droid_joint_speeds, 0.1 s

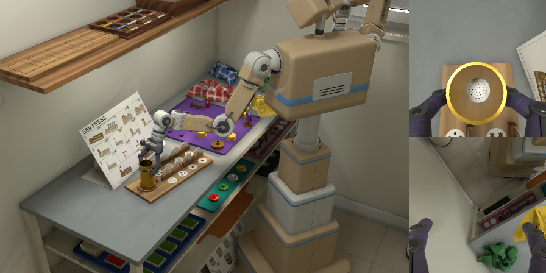R joints -30 143 20 110 -52 33 56, 360 -389 327, 0 0 -100, 0 100 0, 126, tips 0 -74 146, 0 74 147. L joints -7 28 59 80 37 -84 111, 56 781 101, -21 43 -88, 90 44 1, 51, tips 0 33 146, 0 -34 146. Torso joints 665. Base. Camera -1530 1181 1285, 78 -33 -53, -39 -92 0

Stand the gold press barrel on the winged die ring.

[0.00, 0.00, 0.00, 0.00, 0.00, 0.00, 0.01, 0.00, 0.000, 0.000, 0.000, 0.000, 0.000, 0.000, -0.02, -0.02, -0.01, 0.02, 0.01, 0.03, 0.01, 0.71, 0.000, 0.000, 0.000, 0.000, 0.000, 0.000, 0.000, 0.000, 0.000, 0.00]
